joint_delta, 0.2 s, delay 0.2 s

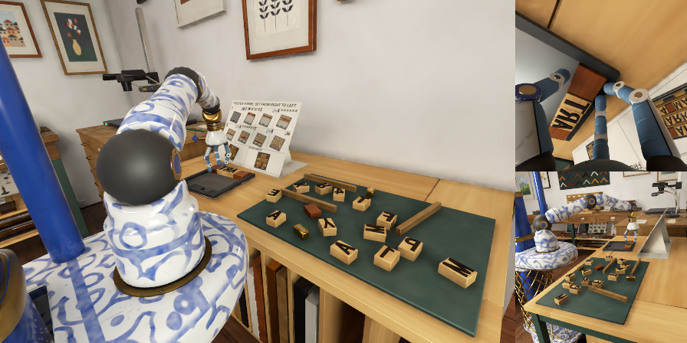R joints -49 67 -4 43 3 69 38, 499 477 33, 4 1 -100, 99 16 4, 41, tips 0 -58 147, 12 6 147, -12 6 147. Torso joints 499. Base. Camera -40 -371 372, 62 70 -36, 73 -68 -7

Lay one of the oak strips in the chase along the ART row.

R501488500501500511499501t500514500i506504500m494504500 B500500500
